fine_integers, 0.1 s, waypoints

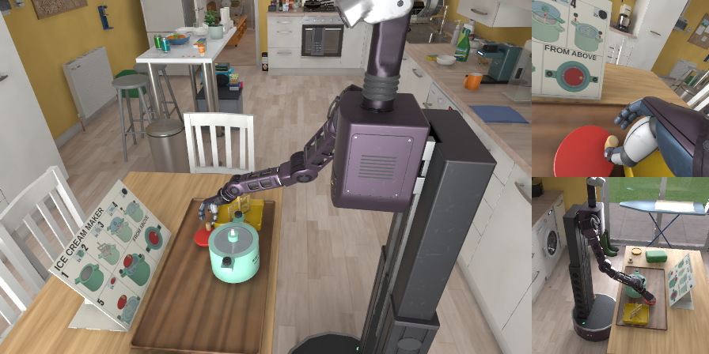R 561 -279 83, 18 33 -93, 87 -49 0, 36, tips 12 15 104, 20 64 105, 5 64 106, -8 34 55, -18 33 50. Base. Camera 164 676 956, 14 -82 -56, -99 -16 -2
56060,-27907,8313,-25038,-14737,-4855,3644,1243,1489,10428,2005,6368,10541,501,6417,10569,-822,3364,5518,-1773,3277,4990,0,0,0

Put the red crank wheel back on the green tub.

56087,-27915,6150,-25014,-14815,-4765,3637,1259,1489,10429,1962,6386,10541,596,6424,10583,-826,3374,5523,-1752,3273,4997,36,53,1
